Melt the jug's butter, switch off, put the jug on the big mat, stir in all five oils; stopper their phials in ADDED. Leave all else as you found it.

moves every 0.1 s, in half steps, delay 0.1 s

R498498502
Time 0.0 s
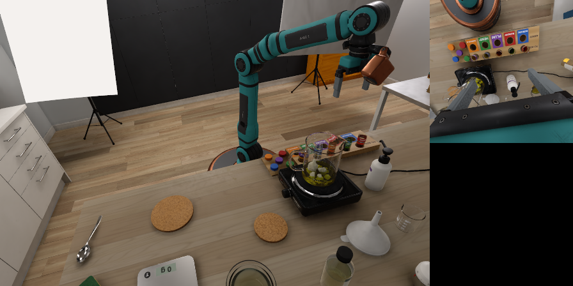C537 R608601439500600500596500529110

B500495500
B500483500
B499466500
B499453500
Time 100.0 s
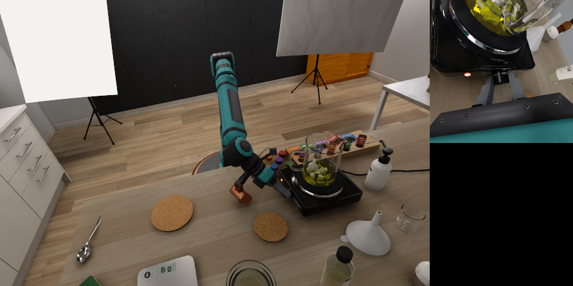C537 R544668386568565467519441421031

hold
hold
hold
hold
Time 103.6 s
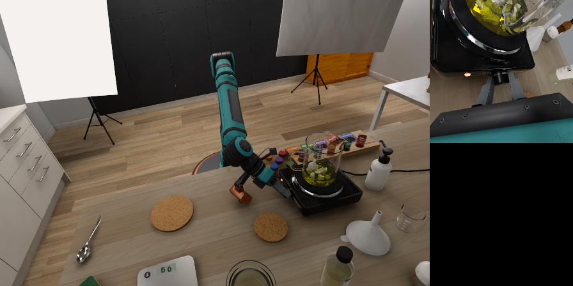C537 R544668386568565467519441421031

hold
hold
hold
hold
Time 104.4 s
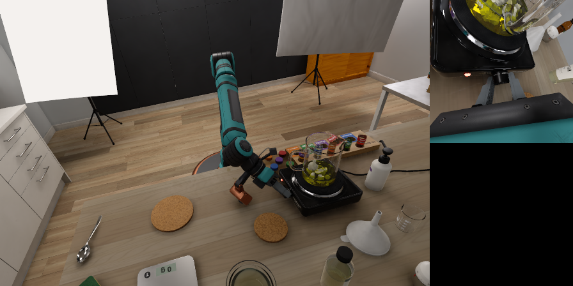C537 R544668386568565467519441421031

hold
hold
hold
hold
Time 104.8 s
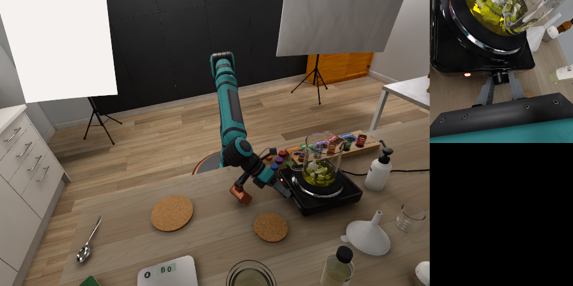C537 R544668386568565467519441421031

hold
hold
hold
hold
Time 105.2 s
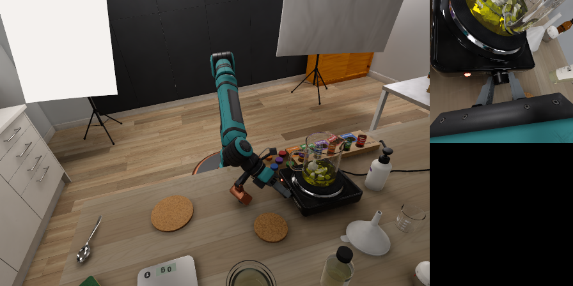C537 R544668386568565467519441421031

hold
hold
hold
hold
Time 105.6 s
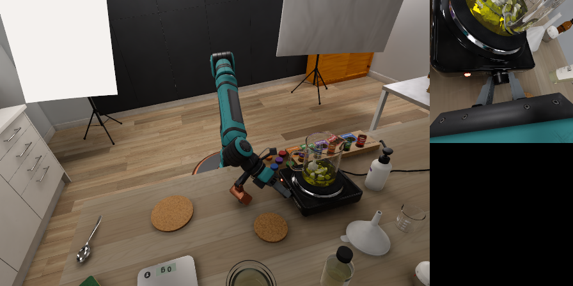C537 R544668386568565467519441421031

hold
hold
hold
hold
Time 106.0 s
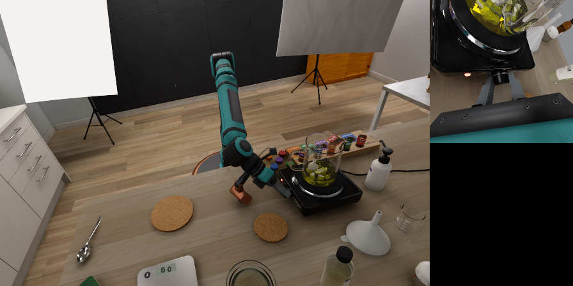C537 R544668386568565467519441421031

hold
hold
hold
hold
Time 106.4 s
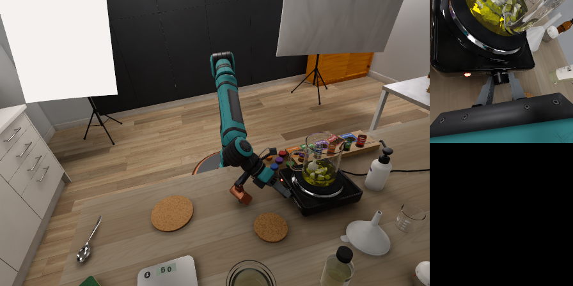C537 R544668386568565467519441421031

hold
hold
hold
hold
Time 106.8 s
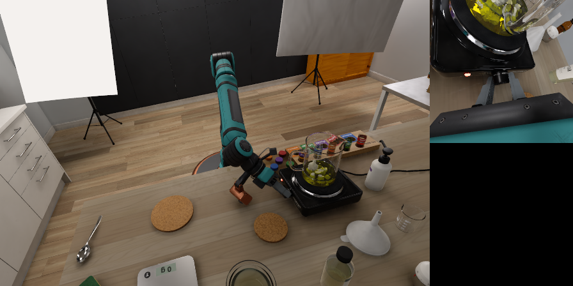C537 R544668386568565467519441421031

hold
hold
hold
hold
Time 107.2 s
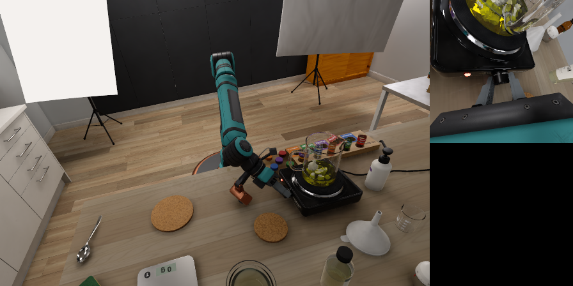C537 R544668386568565467519441421031

hold
hold
hold
hold
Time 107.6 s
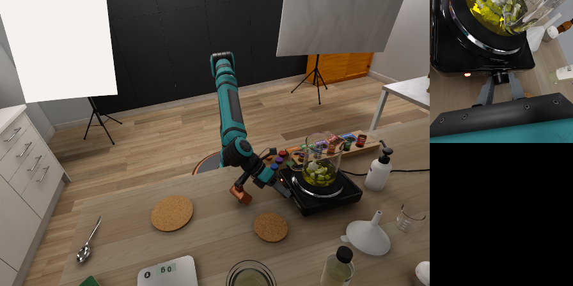C537 R544668386568565467519441421031

hold
hold
hold
hold
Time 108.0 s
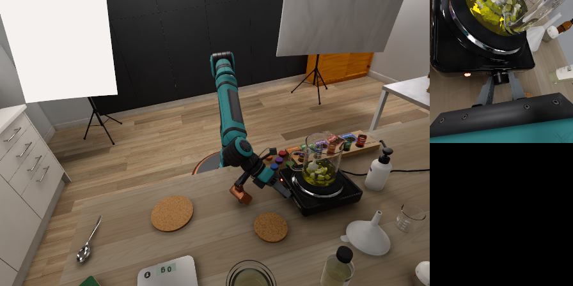C537 R544668386568565467519441421031

hold
hold
hold
hold
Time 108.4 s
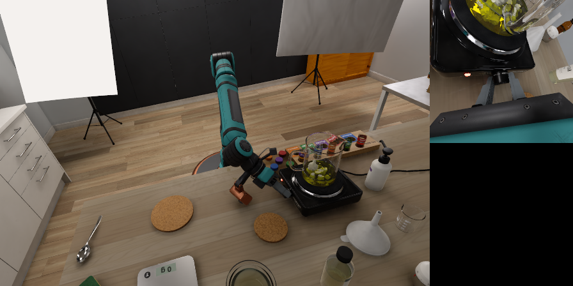C537 R544668386568565467519441421031

hold
hold
hold
hold
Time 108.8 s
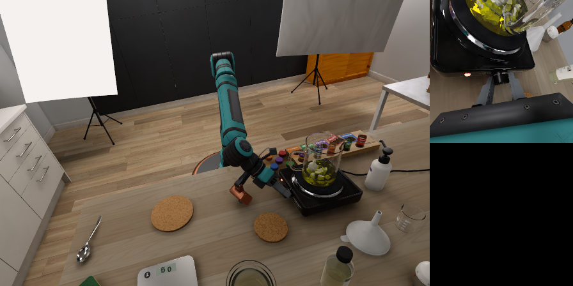C537 R544668386568565467519441421031

hold
hold
hold
hold
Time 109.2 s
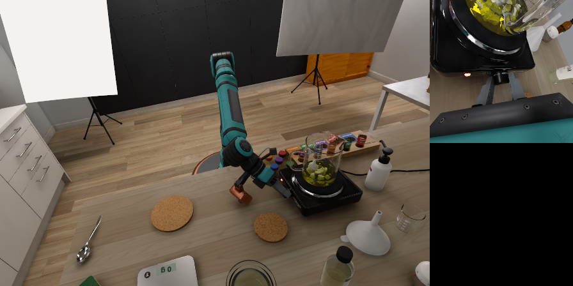C537 R544668386568565467519441421031

hold
hold
hold
hold
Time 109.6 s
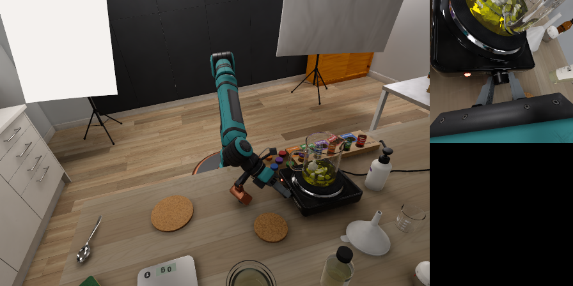C537 R544668386568565467519441421031

hold
hold
hold
hold
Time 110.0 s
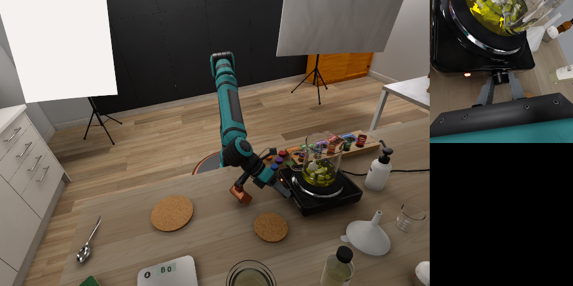C537 R544668386568565467519441421031

hold
hold
hold
hold
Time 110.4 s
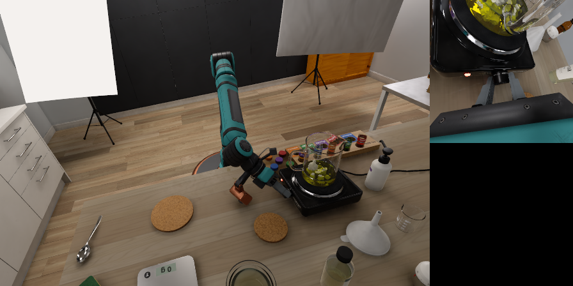C537 R544668386568565467519441421031

hold
hold
hold
hold
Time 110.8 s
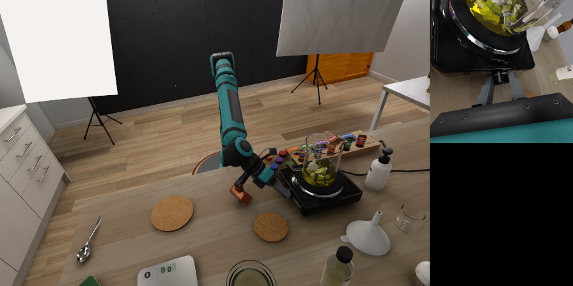C537 R544668386568565467519441421031

hold
hold
hold
hold
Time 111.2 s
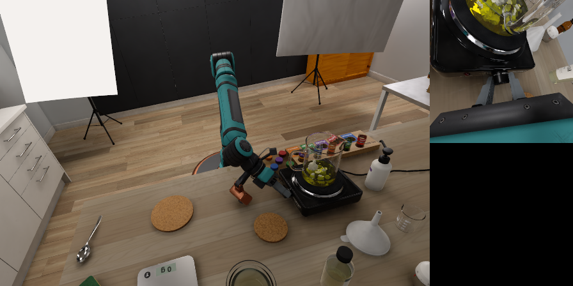C537 R544668386568565467519441421031

hold
hold
hold
hold
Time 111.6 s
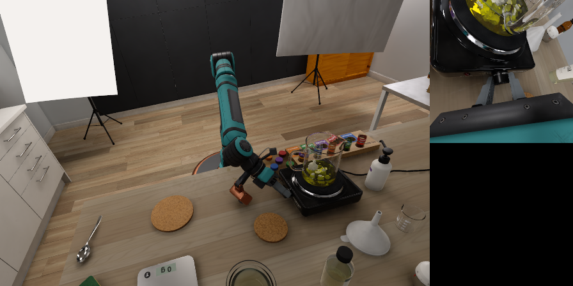C537 R544668386568565467519441421031

hold
hold
hold
hold
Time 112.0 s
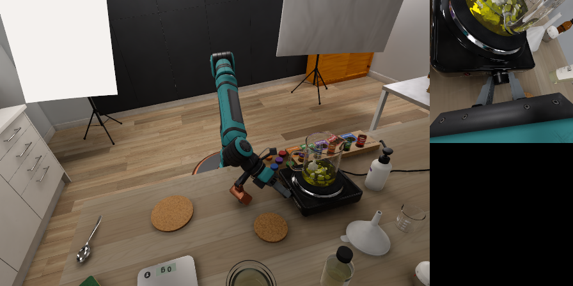C537 R544668386568565467519441421031

hold
hold
hold
hold
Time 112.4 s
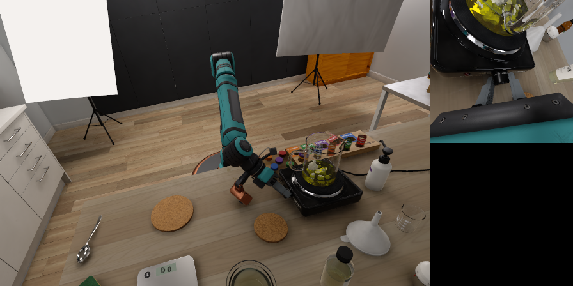C537 R544668386568565467519441421031

hold
hold
hold
hold
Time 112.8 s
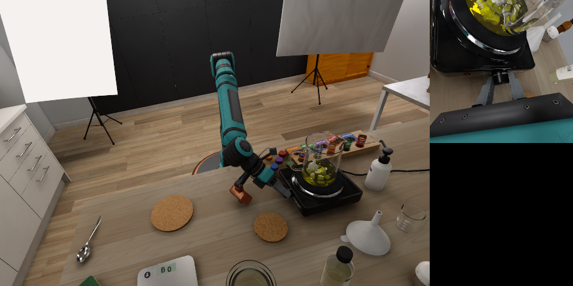C537 R544668386568565467519441421031

hold
hold
hold
hold
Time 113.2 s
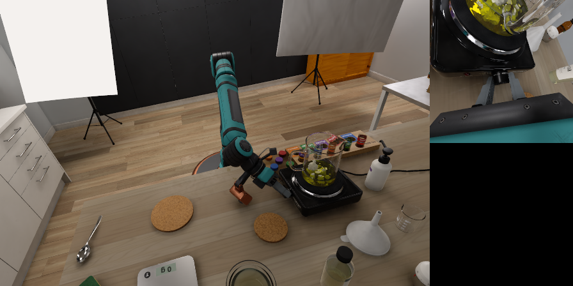C537 R544668386568565467519441421031

hold
hold
hold
hold
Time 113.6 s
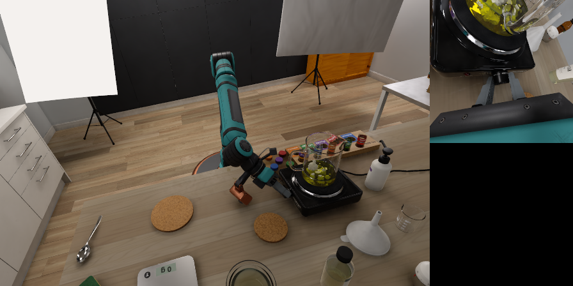C537 R544668386568565467519441421031

hold
hold
hold
hold
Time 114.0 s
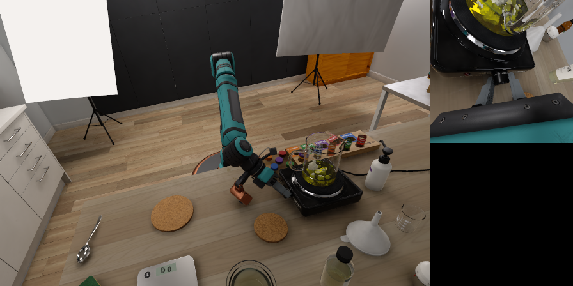C537 R544668386568565467519441421031

hold
hold
hold
hold
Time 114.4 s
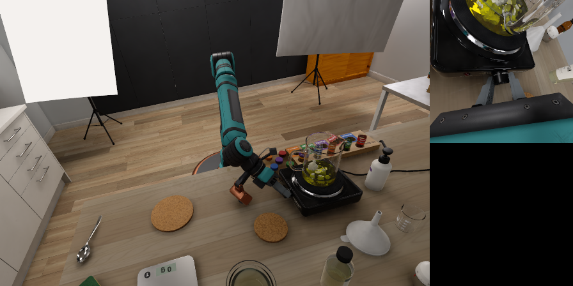C537 R544668386568565467519441421031

hold
hold
hold
hold
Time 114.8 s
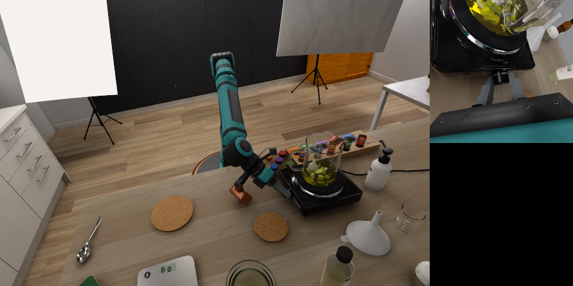C537 R544668386568565467519441421031

hold
hold
hold
hold
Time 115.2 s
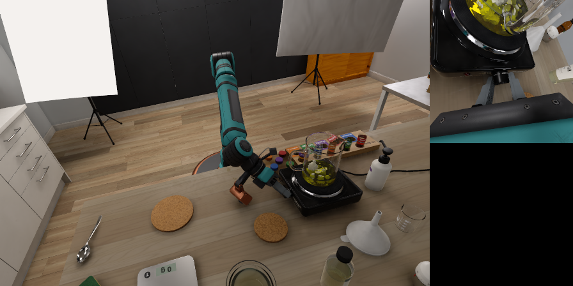C537 R544668386568565467519441421031

hold
hold
hold
hold
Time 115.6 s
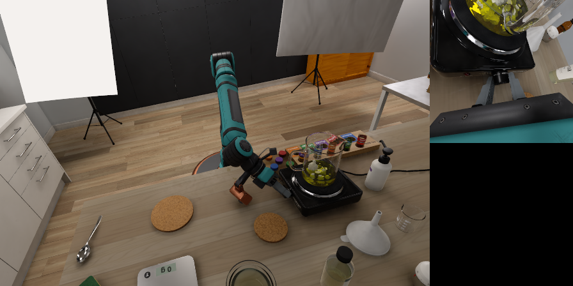C537 R544668386568565467519441421031

hold
hold
hold
hold
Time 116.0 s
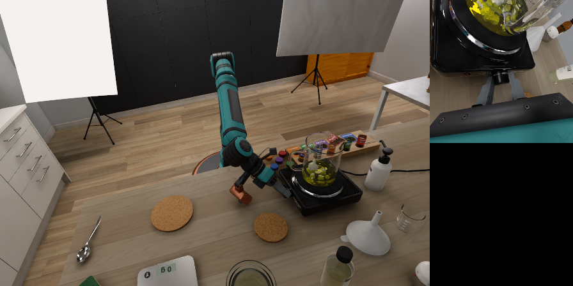C537 R544668386568565467519441421031

hold
hold
hold
hold
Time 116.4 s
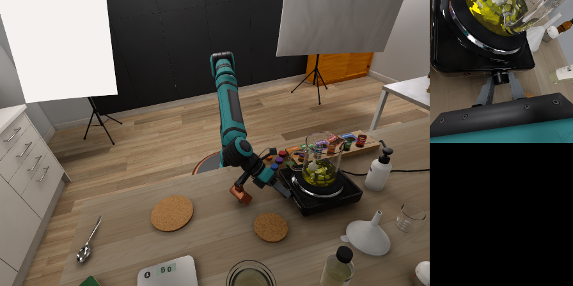C537 R544668386568565467519441421031

hold
hold
hold
hold
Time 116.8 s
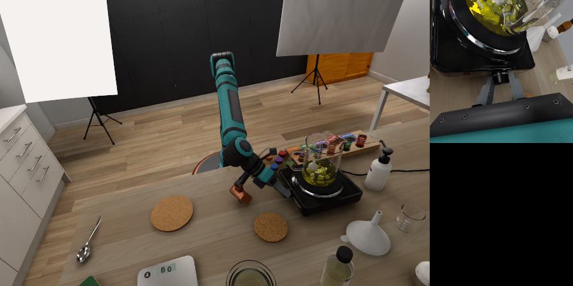C537 R544668386568565467519441421031

hold
hold
hold
hold
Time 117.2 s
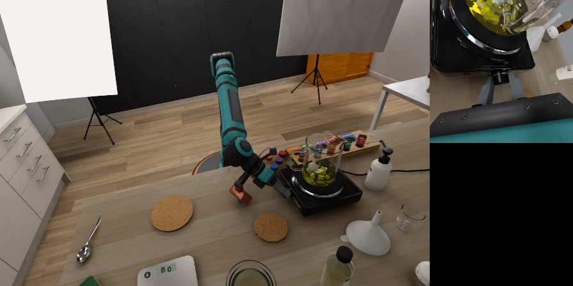C537 R544668386568565467519441421031

hold
hold
hold
hold
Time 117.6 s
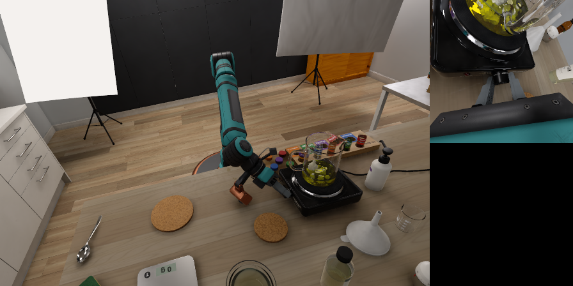C537 R544668386568565467519441421031

hold
hold
hold
hold
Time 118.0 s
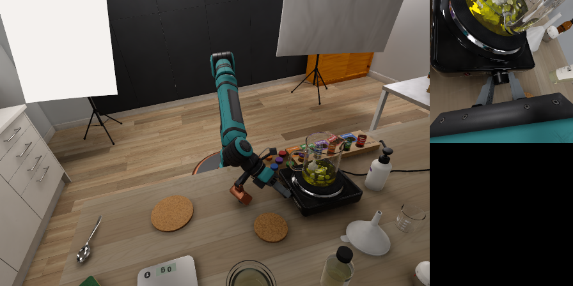C537 R544668386568565467519441421031

hold
hold
hold
hold
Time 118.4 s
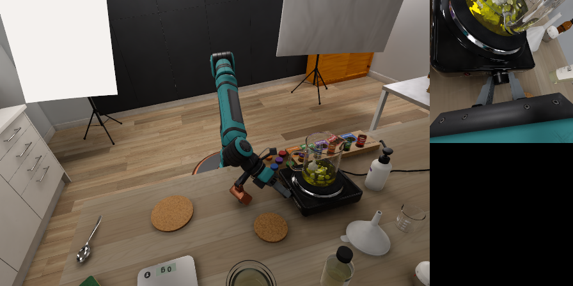C537 R544668386568565467519441421031

hold
hold
hold
hold
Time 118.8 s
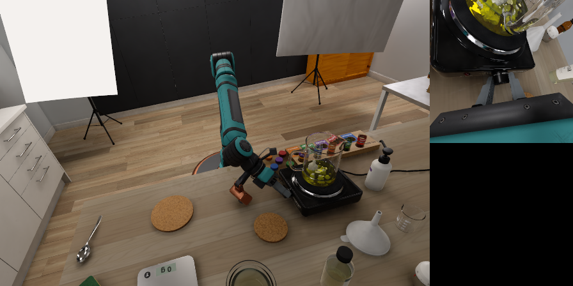C537 R544668386568565467519441421031

hold
hold
hold
hold
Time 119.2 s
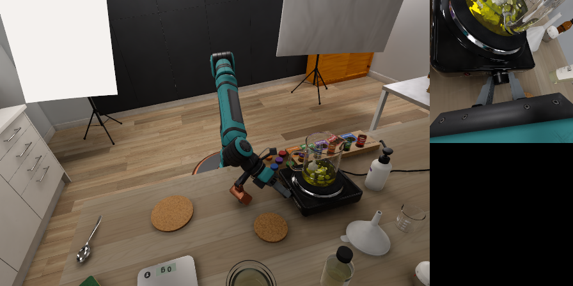C537 R544668386568565467519441421031

hold
hold
hold
hold
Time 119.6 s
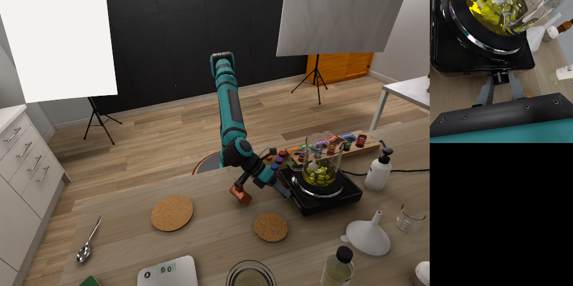C537 R544668386568565467519441421031

hold
hold
hold
hold
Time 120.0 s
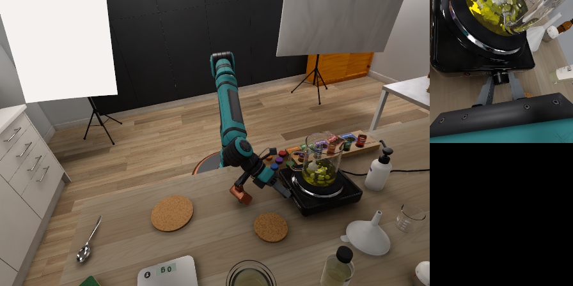C537 R544668386568565467519441421031

hold
hold
hold
hold
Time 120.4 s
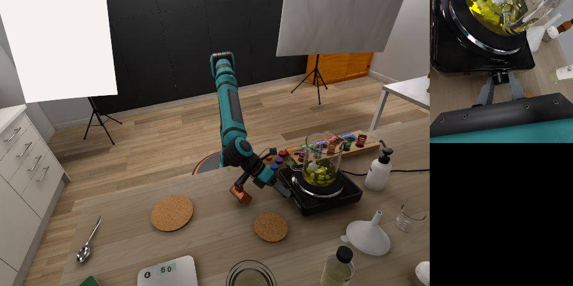C537 R544668386568565467519441421031

hold
hold
hold
hold
